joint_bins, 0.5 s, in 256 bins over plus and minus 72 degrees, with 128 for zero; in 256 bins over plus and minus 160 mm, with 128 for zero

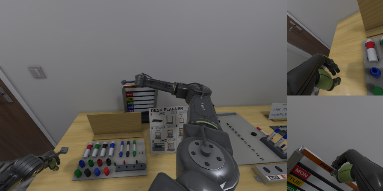R joints 81 79 -79 91 26 -64 73, 542 -623 320, 30 -38 -87, 59 -64 49, 0, tips 15 42 124, 23 54 125, 7 54 126, -10 43 56, -22 42 51. L joints 77 12 -103 69 50 -49 62, 599 -8 77, -1 0 -100, -96 26 1, 11, tips 15 -34 125, 24 -60 125, 6 -60 126, -10 -40 66, -21 -39 60. Torso joints 464. Base. Head -53 32. Camera 77 -74 676, 51 -68 -53, -80 -60 0

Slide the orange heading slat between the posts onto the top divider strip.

136 119 134 106 159 120 98 0 128 128 128 128 128 128 128 128 128 128 128 128 128 128 128 128 128 128 129 128 128 128 29 128 128 128 128 128 128 128 128 128 128 128 128 128 128 128 128 128 128 128 128 128
